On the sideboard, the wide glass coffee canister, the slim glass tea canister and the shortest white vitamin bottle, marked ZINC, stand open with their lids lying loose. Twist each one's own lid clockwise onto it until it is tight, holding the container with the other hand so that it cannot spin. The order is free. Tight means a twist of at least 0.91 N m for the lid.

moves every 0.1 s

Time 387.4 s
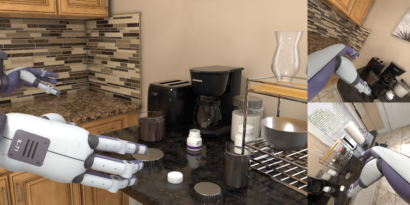C513 R484539356536535587587522456106t516488636i528615637m505616638r482616634 L428537471585537538534518408105t517512636i528385637m505384638r482384634

hold
Lt500502500i500497499m500499500
Lt500509497i501489495m500493497r500497499
Lt499518491i502479487m500488492r499492495
Lt501523484i503477481m500479485r498482488
Lt501520484i502482482m500480484r497476482
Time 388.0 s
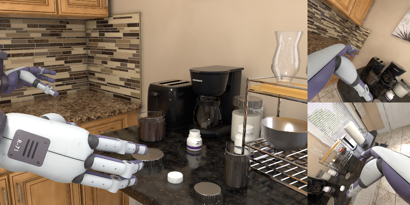C513 R484539356536535587587522456106t516488636i528615637m506616638r482616634 L428537471585537538534518408105t516525630i530369629m506375632r482378631

Lt502511489m500488489r498483486
Lt498504495m500492492
Lt499501498m500495495r499495494
Lt499501499
Rt500498500i500503499m500501500
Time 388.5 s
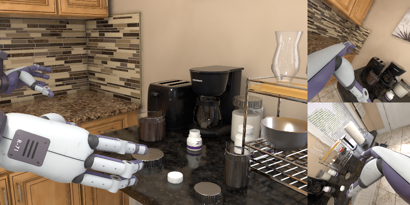C513 R484539356536535587587522456106t516488636i528615637m506616638r482616634 L428537471585537538534518408105t516540616i532356614m505355615r479355612

Rt500491496i501512494m500507496r500503498
Rt499482491i502520488m500516490r499508495
Rt502477485i503523483m500522484r498517489
Rt501481486i502516486m500520483r497524482
Rt503489489i501508491m500511489r498517486
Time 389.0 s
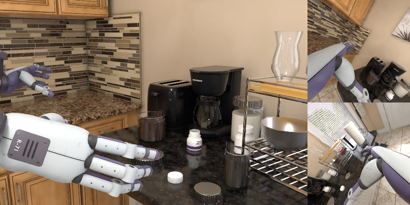C513 R484539356536535587587522456106t517464622i531640621m505638622r481633622 L428537471585537538534518408105t516541616i532356614m506355615r479354611

Rt501495494i501505494m500507493
Rt498498497r499506494
Rt498499499i500500499m500501500r500502498 Lm500501501r500500501
R501506503499500501500t499504503i499491508m500493507r501493507 L504496500501501498500t500495503i499506506m500506506r501506506
R504515508497499503500t500508508i498487512m500488511r501488511 L511489500502503495500t500491508i499511511m500512511r501512511
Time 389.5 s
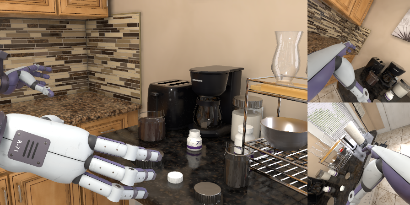C513 R484540356535535587587522456106t517460617i532642617m505643618r480642614 L429536471585536538533518407105t516540616i532357616m506356617r479356613

R507526515495498506500t500509509i499488511m500488511r501488510 L521481499502505491500t500489510i499512511m500512511r501513511
R509537522493498507500t500512508i499494504m500492506r501494504 L528473499503507487500t500489509i499512510m500512510r501512510
R510542526492499506500t500508505i499494504m500494504r501495504 L532468498504509485500t500490507i499509507r501510508
R511539526492499504500t500502501 L532467496504511485500t500492505m500506504r500505504
R512534527492499502500t500499499 L533467494505512485500t500497503i500502501m500501500r500503502
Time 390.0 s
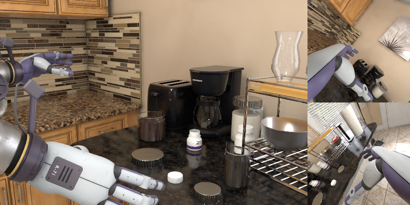C513 R488559367528549582586525455106t517473628i530628629m505629630r481629626 L444521470596514526524517404105t516524630i530374631m505373631r481374628

R511529529493499499500t500500499m500499501 L532468493505513486500t500497500i500507502m500504501
R510524533494498496500t500502501 L533469491504514487500t500504496i500502501m500502501
R509519537496497494500 L532471489504515488500t500502498
R507514542499496493500t500503501i500497501m500498500 L533474487504516490500t500498501i500498499m500499500
R503510547501495491500t500501501i500501500m500501500 L533476486504517492500t500488505i500505502m500503501
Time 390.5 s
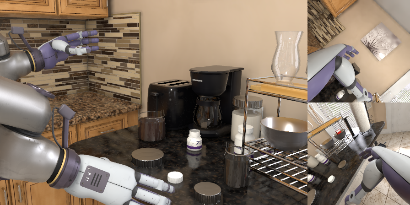C513 R493572386528555579590515458106t517475628i530626630m505627630r481628626 L462504463600491500502521402105t516523629i529376632m506375632r481375628

R499506550503493491500i500501500m500501500 L533479485503517494500t500500501i500500501m500500501
R494503552505491491500m500501500 L533483485503518497500t500498500i500501500m500501500
R488502551506490492500 L534489484503519500500t500504498i500497499m500499500
R483501550507490494500 L534495485503518502500t500502499
R480501547507489495500 L533501487502517505500m500499500
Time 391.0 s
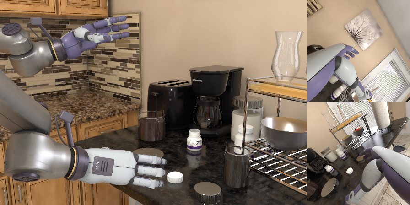C513 R489574413522544587597503474106t517476629i530627630m506628630r481628626 L480497454594488467471526408105t516520631i529376632m506376633r481375628

R477502547507488496500 L533507490502516508500
R478501538507490497500 L530514494501514511500
R482501528505492498500 L529520498501512514500
R488501516503495499500 L526524503501509516500
R496500507 L523529509501506517500
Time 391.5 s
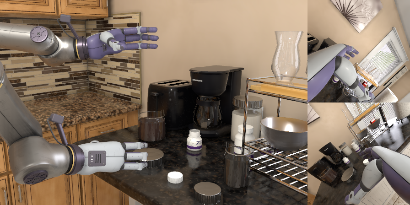C513 R479574432509535593600500490106t517476629i530627630m505628630r481628626 L495504450584506445445519418105t517521630i529376632m505375633r481375628

L519531514500503518500
L517532519500501518500
R500500499 L514532524500498518500
L511533528501495518500
L508532531501493518500
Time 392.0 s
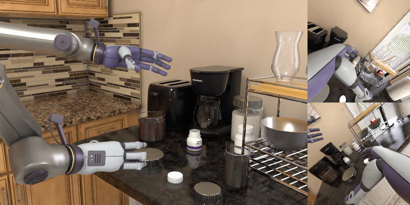C513 R478574432509534593600500491106t517476629i530627630m505628630r481628626 L504522458575533443440499420105t517521630i529376632m506375633r481375628

L506530534501492517500
L503527535501490516500
L501526536502489515500
L499524537503488514500
L497522538503486513500
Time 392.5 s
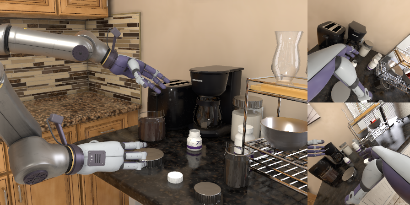C513 R478574432509534593600500491106t517476629i530627630m505628630r481628626 L505540480570558458459484410105t517521630i529376632m506375633r481375628

L494519538503485511500
L493517539503485511500
L491514539504485510500
L490512539505484509500
L488510538505484508500
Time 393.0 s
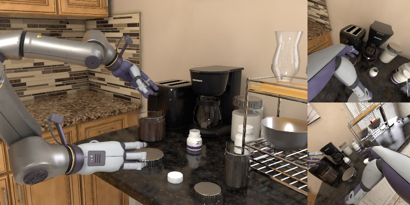C513 R478574432509534593600500491106t517476629i530627630m505628630r481628626 L501550502565574482490485402105t517521630i529376632m505375633r481375628

L488509537505484507500
L486505537506484506500
L485504536507483506500
L486501530507485504500
L490501522505489503500
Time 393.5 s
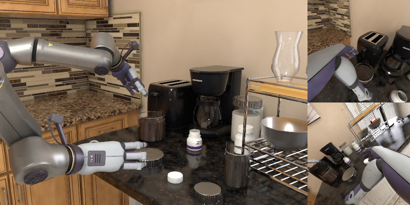C513 R478574432509534593600500491106t517476629i530627630m506628630r481628626 L493553521558581507518495402105t517521630i529376632m506375633r481375628

L494500513503494502500
L498501505
L499499501501499500500
L500500500
hold
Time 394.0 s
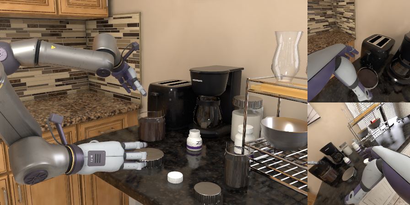C513 R478574432509534593600500491106t517476629i530627630m506628630r481628626 L491553526555582515526500403105t517521630i529376632m505375633r481375628

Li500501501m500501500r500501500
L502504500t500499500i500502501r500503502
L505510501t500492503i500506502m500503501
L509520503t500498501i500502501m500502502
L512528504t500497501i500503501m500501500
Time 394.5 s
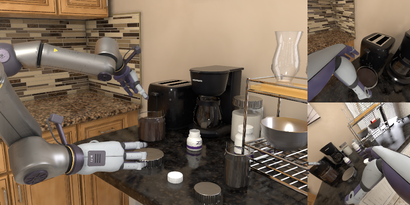C513 R478574432509534594600500491106t517476629i530627630m505628630r481628626 L493557527555582515526500403105t516517632i529380634m506378634r482377630

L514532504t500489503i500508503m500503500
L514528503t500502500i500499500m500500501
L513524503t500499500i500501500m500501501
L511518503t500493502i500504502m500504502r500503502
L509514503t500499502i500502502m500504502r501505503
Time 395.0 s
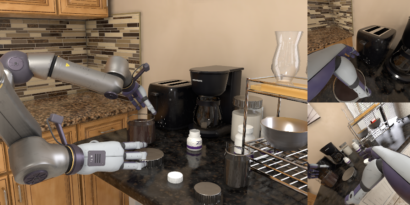C513 R478574432509534593600500491106t517476629i530627630m506628630r481628626 L500571529555582515526500403105t517512634i529384635m505380635r482378631

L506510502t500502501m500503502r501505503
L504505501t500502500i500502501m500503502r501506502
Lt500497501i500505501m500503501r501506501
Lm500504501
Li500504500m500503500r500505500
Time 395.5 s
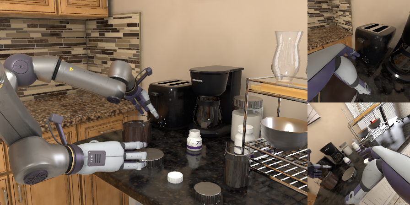C513 R478574432509534593600500491106t517476629i530627630m505628630r481628626 L502574529555582515526500403105t516511636i528388638m505385637r483387634

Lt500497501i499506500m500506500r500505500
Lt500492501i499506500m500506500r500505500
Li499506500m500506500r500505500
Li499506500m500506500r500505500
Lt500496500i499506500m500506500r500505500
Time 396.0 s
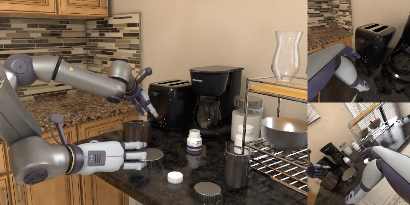C513 R478574432509534593600500491106t517476629i530627630m506628630r481628626 L502574529555582515526500403091t517503637i527397638m506393637r483394634

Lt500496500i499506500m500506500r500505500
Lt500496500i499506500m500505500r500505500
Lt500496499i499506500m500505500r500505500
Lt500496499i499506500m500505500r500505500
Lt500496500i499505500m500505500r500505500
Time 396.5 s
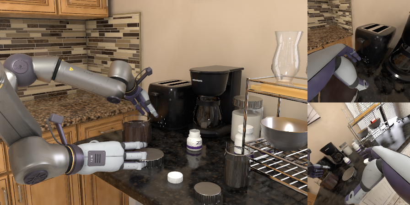C513 R478574432509534593600500491106t517476629i530627630m506628630r481628626 L502574529555582515526500403074t517496636i526407638m506403637r484403634

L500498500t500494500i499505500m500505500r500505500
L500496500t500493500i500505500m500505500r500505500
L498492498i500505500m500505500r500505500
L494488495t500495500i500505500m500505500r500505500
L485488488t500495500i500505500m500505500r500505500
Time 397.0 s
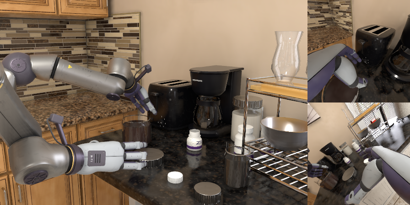C513 R478574432509534593600500491106t517476629i530627630m506628630r481628626 L501572529555582515526500403060t517489636i526414638m506410638r485410634

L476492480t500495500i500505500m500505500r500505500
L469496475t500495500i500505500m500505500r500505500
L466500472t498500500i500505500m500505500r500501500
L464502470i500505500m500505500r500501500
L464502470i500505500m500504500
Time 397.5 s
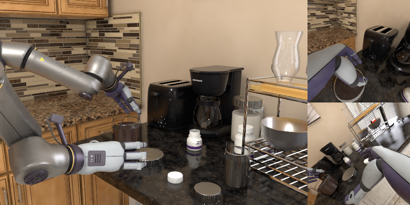C513 R478574432509534594600500491106t517476629i530627630m506628630r481628626 L485568515556582516526501403047t519485637i525423638m505418638r485412634

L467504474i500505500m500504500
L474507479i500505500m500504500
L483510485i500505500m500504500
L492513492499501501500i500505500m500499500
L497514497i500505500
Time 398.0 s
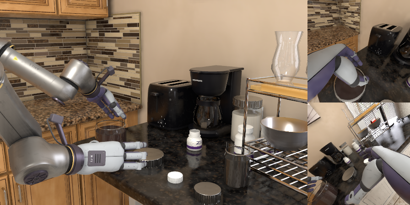C513 R478574432509534594600500491106t517476629i530627630m506628630r481628626 L473570505557581515526500403042t525485636i524431638m506421638r485412634

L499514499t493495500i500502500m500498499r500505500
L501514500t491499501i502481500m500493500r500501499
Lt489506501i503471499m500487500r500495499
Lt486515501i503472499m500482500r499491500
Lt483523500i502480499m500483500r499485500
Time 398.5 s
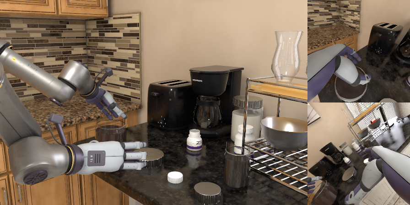C513 R478574432509534594600500491106t517476629i530627630m506628630r481628626 L472571505557581514526499403057t531484636i526409638m506410638r485410634

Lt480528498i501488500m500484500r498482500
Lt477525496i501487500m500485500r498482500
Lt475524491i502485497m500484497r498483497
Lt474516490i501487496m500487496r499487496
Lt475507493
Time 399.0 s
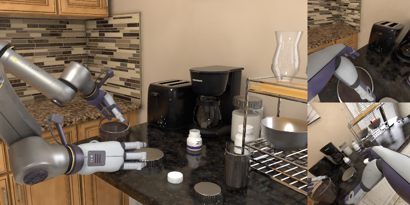C513 R478574432509534594600500491106t517476629i530627630m505628630r481628626 L472573505557581513526498404105t519530628i529382635m505381636r482381632

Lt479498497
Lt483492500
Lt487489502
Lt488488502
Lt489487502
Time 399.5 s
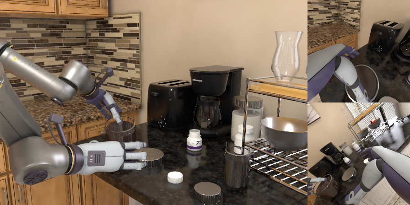C513 R478574432509534594600500491106t517476629i530627630m505628630r481628626 L472572504557581512526496403105t509527628i529379634m506378634r482378630

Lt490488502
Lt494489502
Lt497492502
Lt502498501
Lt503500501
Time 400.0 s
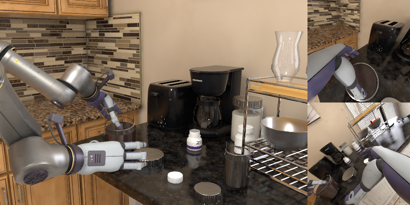C513 R478574432509534593600500491106t517476629i530627630m505628630r481628626 L472574505555582514525499403105t504514631i529379634m505378634r482378630

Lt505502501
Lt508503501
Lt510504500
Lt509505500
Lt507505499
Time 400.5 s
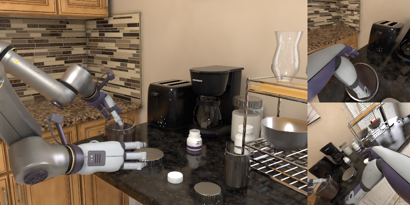C513 R478574432509534593600500491106t517476629i530627630m505628630r481628626 L472574505555582515525500403105t515515633i529379634m506378634r482378630

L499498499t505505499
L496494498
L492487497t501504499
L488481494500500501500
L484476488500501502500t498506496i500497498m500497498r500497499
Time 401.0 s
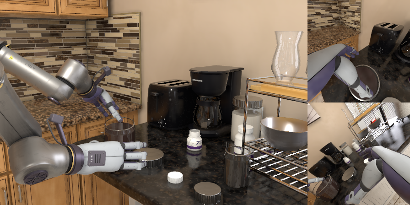C513 R478574432509534594600500491106t517476629i530627630m506628630r481628626 L469569504555582515525500403105t520520632i529379634m506378634r482378630

L483472481499502504500t498504497
L483470474499503507500t497501499r500498499
L485470468499505508500t499499501
L490475466499506510500t499498501
L499483468499506512500
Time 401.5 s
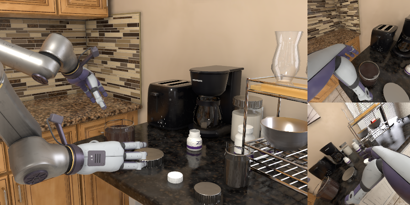C513 R478574432509534594600500491106t517476629i530627630m505628630r481628626 L461555491548587511520502402105t517523631i529376632m506375632r481375629

L511494470498507514500
L521505472498508515500
L529513474498509516500
L532517477499509515500
L534521484499507513500
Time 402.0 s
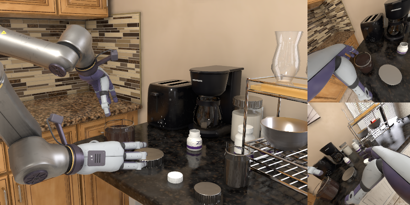C513 R478574432509534593600500491106t517476629i530627630m506628630r481628626 L470557474521598503503503400105t517521631i529376632m506375632r481375629

L535526491499506511500
L537531498499505509500
L538534502499504507500
L537534504500503505500
L534532505500503505500
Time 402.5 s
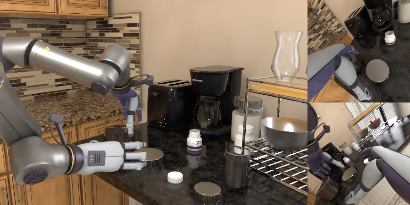C513 R478574432509534593600500491106t517476629i530627630m506628630r481628626 L489572473505600502495502400105t517521631i529376632m506375632r481370626

L529534503498503505500
L520528503497503502500r501507503
L510510501
L505505501
Lr500505502
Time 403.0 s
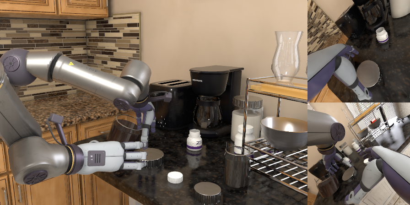C513 R478574432509534593600500491106t517476629i530627630m505628630r481628626 L498582474499600502491501400105t517521631i529376632m506374632r481372627

Lm500501501
Lr501506503
hold
L499502499r501507503
L498501500m500501501
L496500501
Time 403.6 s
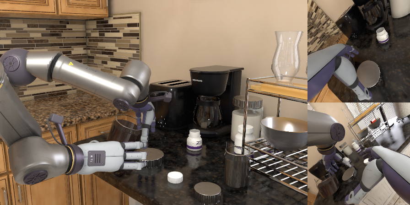C513 R478574432509534594600500491106t517476629i530627630m505628630r481628626 L498581474499600502491502400105t517521631i529376632m506375633r481374628

L494499502m500501500r501507502
L492497503r501507502
L492496503
L492496503
L492495504499500500500m500499500
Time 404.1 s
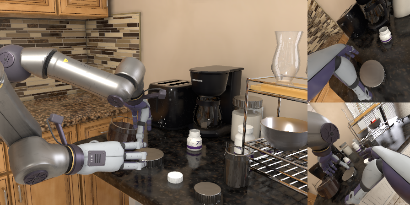C513 R478574432509534594600500491106t517476629i530627630m506628630r481628626 L494580476500600501491501400105t517521631i529376632m505377633r482378629

L493496504r500501501
L494497503
L495497502r500498500
L495497503
L495498503r500498499
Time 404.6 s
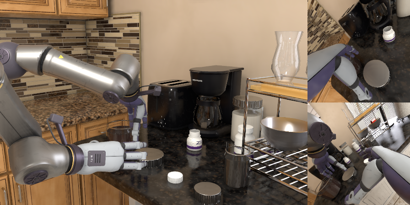C513 R478574432509534594600500491106t517476629i530627630m505628630r481628626 L491578478500600500491500400105t517521631i529376632m505376633r482378630

L495498503r500498499
L495498502r500498499
L494498503m500499499r500498499
L495498503
L496498502
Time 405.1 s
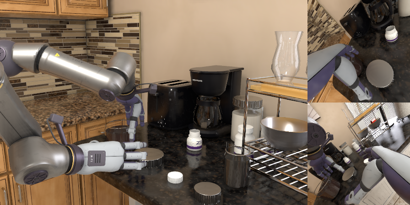C513 R478574432509534594600500491106t517476629i530627630m506628630r481628626 L488577479500600500491500400105t517521631i529376632m505375632r481375629

hold
L498500500m500499500
L499500500
hold
hold
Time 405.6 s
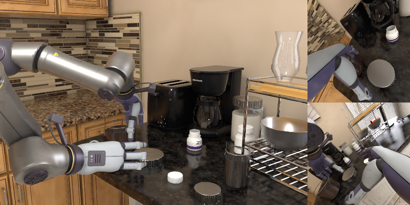C513 R478574432509534593600500491106t517476629i530627630m505628630r481628626 L487577479500600500491500400105t517521631i529376632m505375632r481375629

L500498500
L500495500
L500491500
L499488500m500501500
L499485500
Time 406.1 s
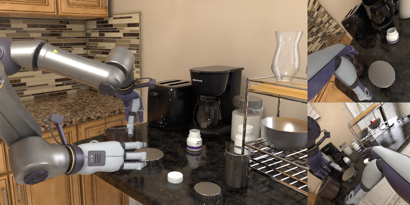C513 R478574432509534593600500491106t517476629i530627630m506628630r481628626 L487573479500600500491500400105t517521631i529376632m505375632r481375629

L500482500
L503482499
L507485496
L515492492
L522501489
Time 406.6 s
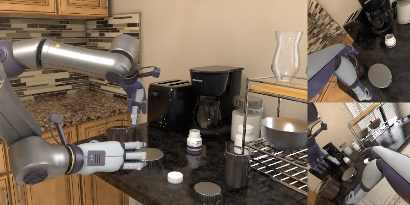C513 R478574432509534593600500491106t517476629i530627630m506628630r481628626 L492566477500600500491500400105t517521631i529376632m505375632r481375629

L522509490
L517515492
L510522495
L504527497
L501524500
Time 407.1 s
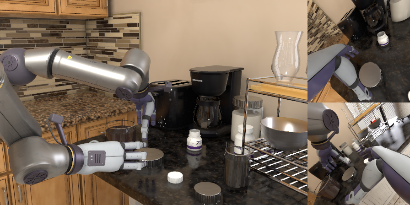C513 R478574432509534593600500491106t517476629i530627630m506628630r481628626 L498576474500600500491500400105t517521631i529376632m506375632r481375629

L501518500
L500509500
hold
hold
L501508500
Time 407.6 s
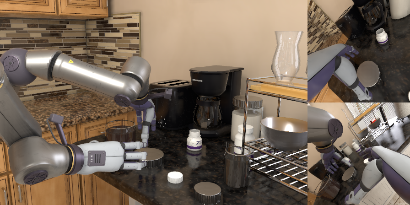C513 R478574432509534594600500491106t517476629i530627630m505628630r481628626 L498580474500600500491500400105t517521631i529376632m505375632r481375629

L501517500
L502526500
L502529500
L502527500
L500522500t500498501i500503502m500502502r500503502
